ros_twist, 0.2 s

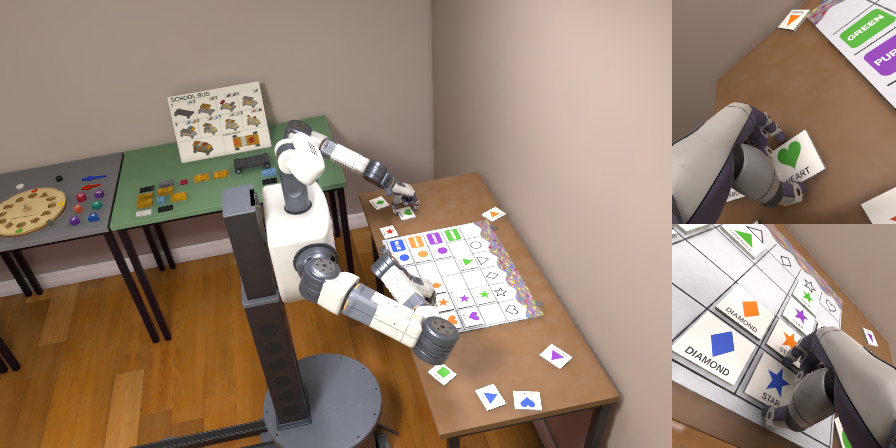R 377 -100 22, 0 -7 -100, 100 0 0, 36, tips 15 11 125, 15 80 125, 6 43 71, -10 41 63, -21 39 57. L 453 394 18, 0 0 -100, -100 -8 0, 37, tips 15 -11 125, 15 -82 126, 6 -43 74, -10 -40 66, -21 -39 59. Base. Camera 47 -1416 1474, 6 78 -63, 98 -16 -11

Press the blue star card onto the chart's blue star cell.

right_twist: {linear: {x: 0.001, y: 0.001, z: 0.014}, angular: {x: 0.00, y: 0.00, z: 0.00}}
right_gripper: {position: 0.039}
right_thumb: {thumb_x: 0.000, thumb_y: -0.005, thumb_z: 0.000}
right_index: {index_x: 0.000, index_y: 0.005, index_z: 0.000}
right_middle: {middle_x: 0.000, middle_y: 0.000, middle_z: 0.000}
right_ring: {ring_x: 0.000, ring_y: 0.000, ring_z: 0.000}
right_little: {little_x: 0.000, little_y: 0.000, little_z: 0.000}
left_twist: {linear: {x: -0.002, y: -0.001, z: -0.007}, angular: {x: 0.00, y: 0.00, z: 0.00}}
left_gripper: {position: 0.038}
left_thumb: {thumb_x: 0.000, thumb_y: -0.007, thumb_z: -0.002}
left_index: {index_x: 0.000, index_y: 0.020, index_z: 0.000}
left_middle: {middle_x: 0.000, middle_y: 0.000, middle_z: 0.000}
left_ring: {ring_x: 0.000, ring_y: 0.000, ring_z: 0.000}
left_little: {little_x: 0.000, little_y: 0.000, little_z: 0.000}
cmd_vel: {linear: {x: 0.000, y: 0.000}, angular: {z: 0.00}}
